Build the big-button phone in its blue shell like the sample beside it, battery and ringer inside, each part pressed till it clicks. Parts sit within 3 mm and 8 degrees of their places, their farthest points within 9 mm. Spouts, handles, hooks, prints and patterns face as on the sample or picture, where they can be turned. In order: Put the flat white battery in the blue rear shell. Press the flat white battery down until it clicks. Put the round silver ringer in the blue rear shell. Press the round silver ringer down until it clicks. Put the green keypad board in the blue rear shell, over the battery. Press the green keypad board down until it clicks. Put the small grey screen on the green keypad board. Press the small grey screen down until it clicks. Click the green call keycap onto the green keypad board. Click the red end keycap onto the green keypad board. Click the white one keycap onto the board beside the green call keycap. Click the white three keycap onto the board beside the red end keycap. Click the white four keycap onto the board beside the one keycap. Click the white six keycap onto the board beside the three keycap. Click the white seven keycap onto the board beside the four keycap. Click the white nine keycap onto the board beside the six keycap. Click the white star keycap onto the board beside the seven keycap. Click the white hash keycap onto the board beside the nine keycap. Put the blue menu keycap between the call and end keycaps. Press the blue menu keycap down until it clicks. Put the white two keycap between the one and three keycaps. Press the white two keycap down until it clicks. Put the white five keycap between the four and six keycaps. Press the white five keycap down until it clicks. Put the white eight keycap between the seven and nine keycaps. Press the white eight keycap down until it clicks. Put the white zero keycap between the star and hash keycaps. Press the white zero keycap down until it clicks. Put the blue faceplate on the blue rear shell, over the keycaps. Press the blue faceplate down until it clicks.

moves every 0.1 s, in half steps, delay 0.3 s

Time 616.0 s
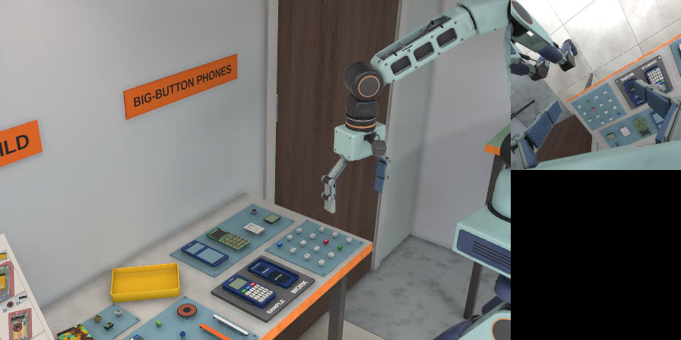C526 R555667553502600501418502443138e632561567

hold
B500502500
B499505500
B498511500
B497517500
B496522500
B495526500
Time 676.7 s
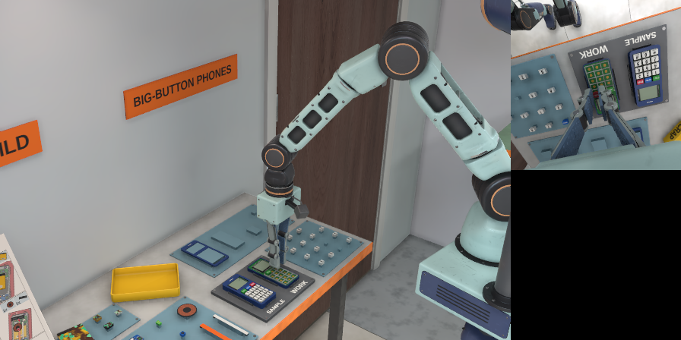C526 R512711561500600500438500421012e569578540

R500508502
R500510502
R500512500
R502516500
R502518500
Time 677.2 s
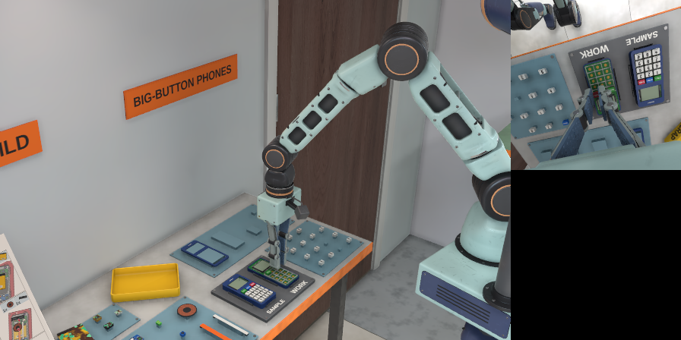C526 R512712562500600500438500421012e569578540

R502526500
R502534498
R502536500
R502534500
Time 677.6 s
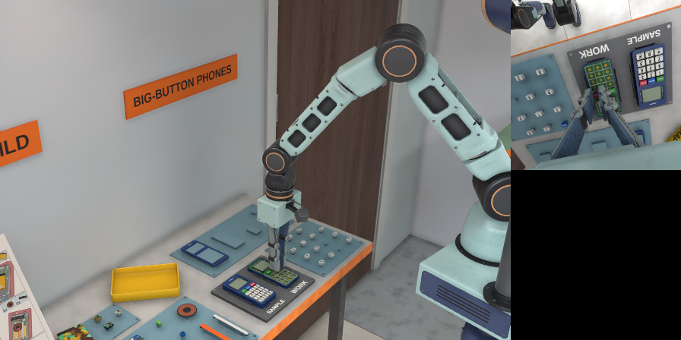C526 R512714561499600500438499421012e568579540

R502520500
R500506500
R500502500
hold
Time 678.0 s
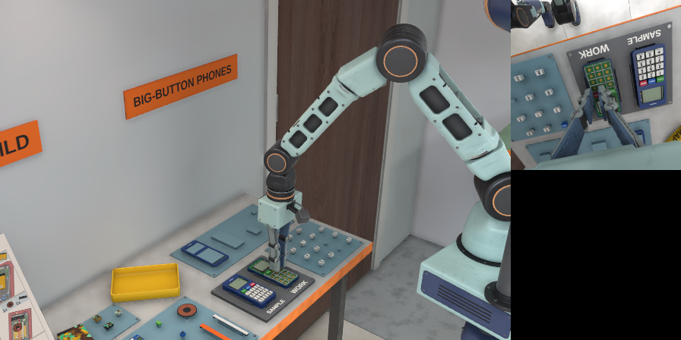C526 R512714561499600500438499421012e568579540

hold
R500502500500500500510
hold
hold
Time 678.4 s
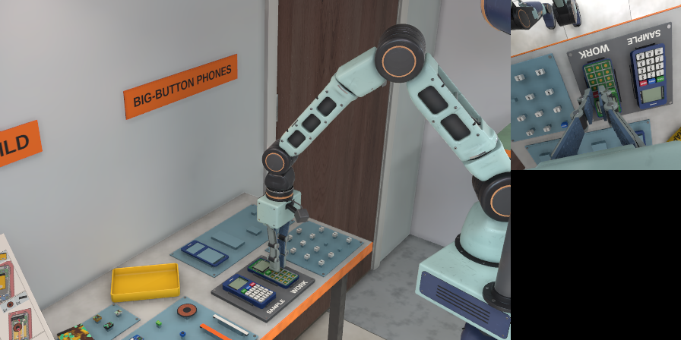C526 R512714561500600500438500421012e568579540

hold
R500492500
R500478500
R506470511
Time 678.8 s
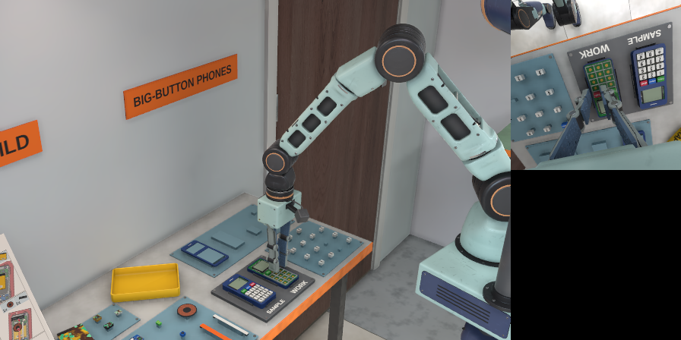C526 R513714562500600500438500422022e568579540

R517474528
R530482550
R541492568
R549498579e517494532
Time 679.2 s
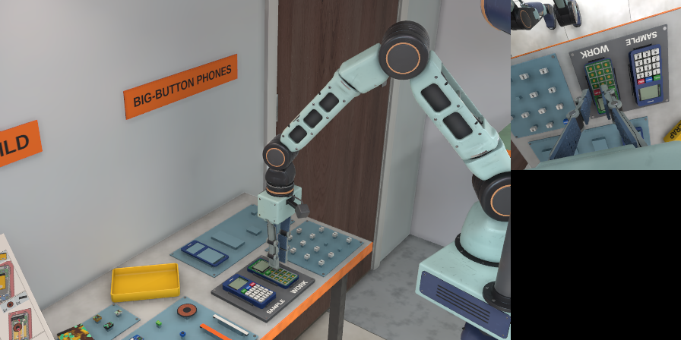C526 R513710562500600500438500421022e570577540

R552500583e515496532
R546504574
R538514561
R525522541
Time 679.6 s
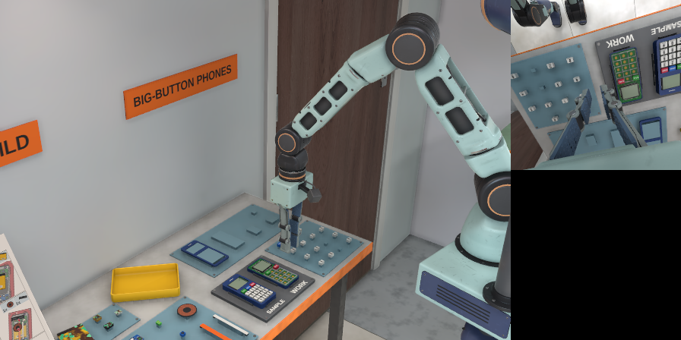C526 R523708578500600499438499421022e576575548

R514526524
R506526513
R503522504
R500514500
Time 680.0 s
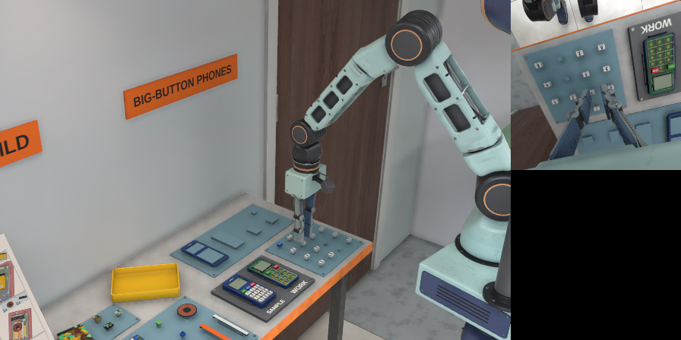C526 R530711590500600499438499421022e576576554

R500508500
R500504500
hold
hold
